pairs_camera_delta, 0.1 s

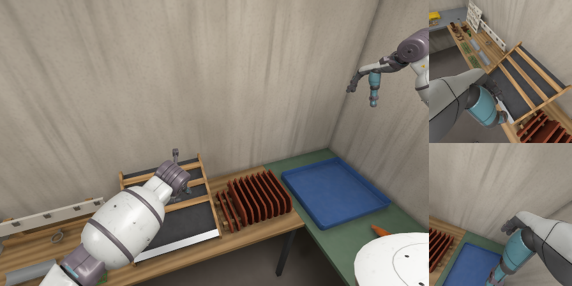R 626 -202 897, 5 79 61, -13 -60 79, 119, tips 21 -14 152, 30 130 154, 6 130 155. L -129 204 844, 45 35 82, 87 -38 -32, 28, tips 21 -34 153, 30 -82 155, 6 -82 155. Base. Camera 1182, -5 -79 -61

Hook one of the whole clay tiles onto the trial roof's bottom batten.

R: position x=+0 y=+0 z=+0 | L: position x=+16 y=+7 z=-6 rotation rx=+1.5 ry=+2.8 rz=-0.5 thumb thumb_x=+0 thumb_y=+0 thumb_z=+0 index index_x=+0 index_y=+0 index_z=+0 middle middle_x=+0 middle_y=+1 middle_z=-1 | base forward=+0 left=+0 turn_left=+0.0
